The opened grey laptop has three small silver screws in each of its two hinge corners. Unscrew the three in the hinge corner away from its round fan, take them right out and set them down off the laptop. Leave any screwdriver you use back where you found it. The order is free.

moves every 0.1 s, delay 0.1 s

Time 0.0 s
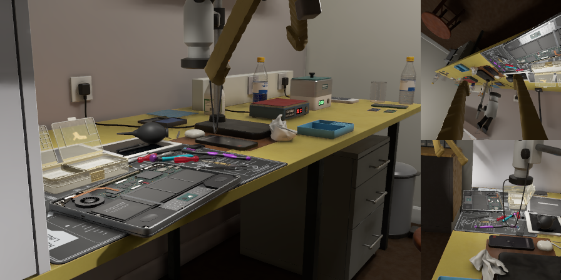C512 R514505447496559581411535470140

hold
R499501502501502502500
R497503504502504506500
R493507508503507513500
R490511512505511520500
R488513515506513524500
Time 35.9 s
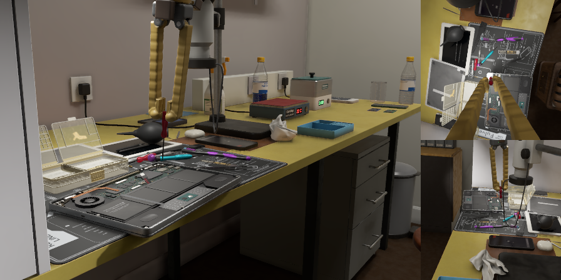C512 R470535479491599507587512452012

R500500500496544503500
R500499500496544503500
R500499500496544503500
R500500500496544503500
R500500500496544503500
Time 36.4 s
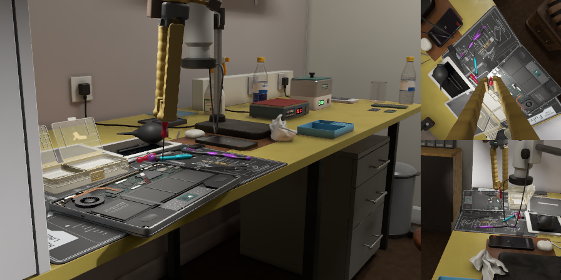C512 R470535479491599507522509403012

R500500500496544503500
R501499500496544503500
R501499500497541503500
R500500500498526502500
hold
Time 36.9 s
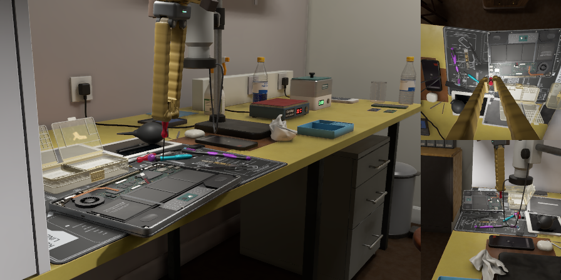C512 R471535479491599507453502412012

hold
R500499500500500500500
hold
R500500500
R500506500
R500511500500497500500
R500508500502482499500
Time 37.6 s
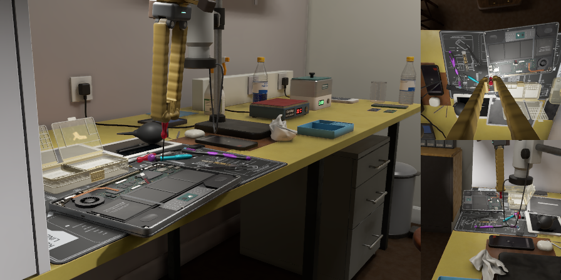C512 R470537479491599507452502412012

R500502500504465498500
R500502500504457497500
R500502500504456497500
R500502500504456497500
R500502500504455497500
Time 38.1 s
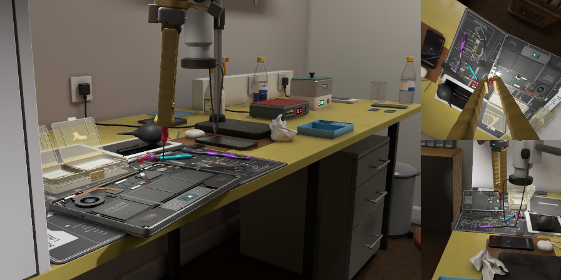C512 R470538479491599507509508401012

R500502500504455497500
R500502500504455497500
R500502500505455497500
R500502500505455497500
R500502500504456497500
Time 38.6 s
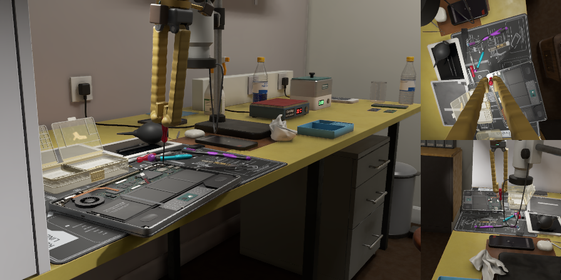C512 R471538479490599507584512448012

R499502500504456496500
R499502500504455496500
R500502500504455497500
R500502500504455498500
R500502499504455497500
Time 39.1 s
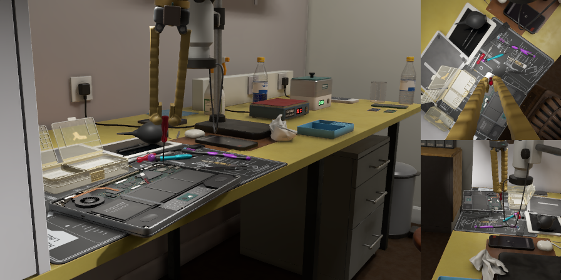C512 R470538479491599507596507528012

R500502499504456497500
R500502500504456497500
R500502500504455497500
R500502500504455497500
R500502500504455497500
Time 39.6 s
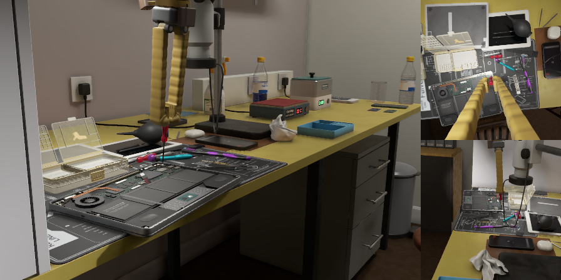C512 R471538479491599507544498590012

R500502500504455497500
R500502500504456497500
R500502500504456497500
R500502500504455497500
R500502500504455497500
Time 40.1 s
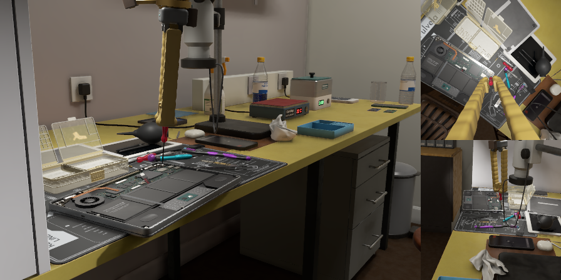C512 R471538479491599507464490593012

R500502500504455497500
R500502500504455497500
R500502500504456497500
R500502499505456497500
R500502499505455497500
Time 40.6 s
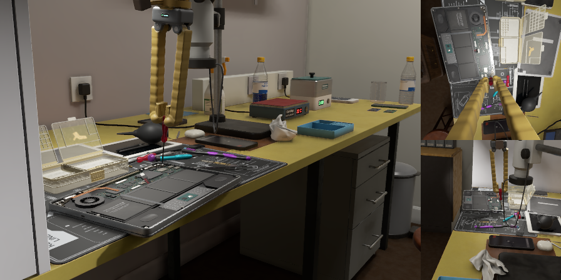C512 R471537479491599507407489535012

R500502500504455497500
R499502500503455496500
R499502500504455496500
R500501500504459497500
R500496500502474499500
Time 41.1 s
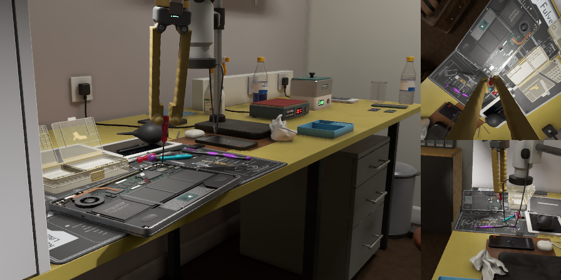C512 R470537479491599508411496454012

R500491500500493500500
R500492500498516501500
R500496500497535503500
R500499500496543503500
R501500500496544503500
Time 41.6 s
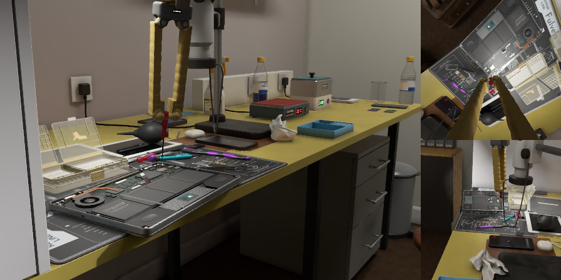C512 R470535479491599507407494465012

R501500500496544503500
R500500499496544503500
R500500499496544503500
R500500500496544503500
R500499500496543503500
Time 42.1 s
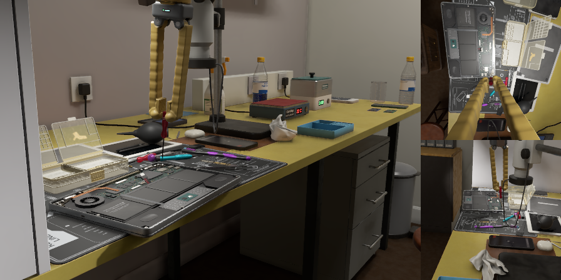C512 R471535479491599507416488553012

R500499500496543503500
R500499500496544503500
R500500500496544503500
R500500500496544503500
R500500500495544503500
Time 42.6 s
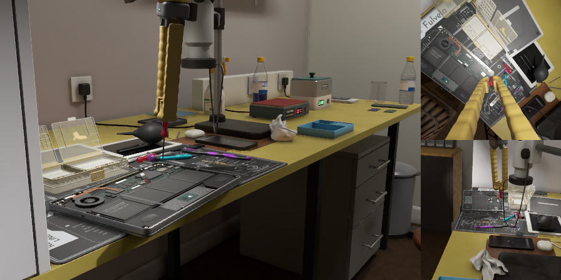C512 R471535479491599508482491598012

R499499500495544504500
R500500500496544503500
R500500500496544503500
R500500500496544503500
R500499500496544503500
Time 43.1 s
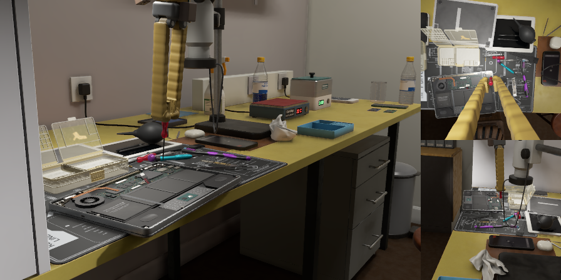C512 R470535479491599507561500579012

R500499499496544503500
R500499499496544504500
R500500500496544504500
R500500501496544503500
R500500500496544503500
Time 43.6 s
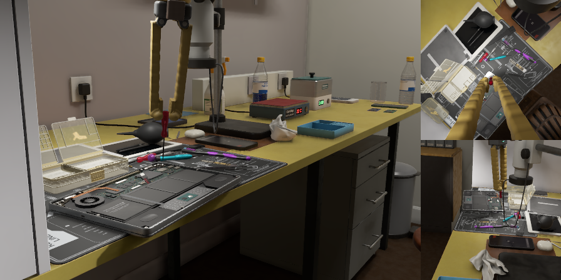C512 R470535479490599507599509508012

R500499500496544503500
R500499500496544503500
R500500500496544503500
R500500500496544504500
R500500500496544504500
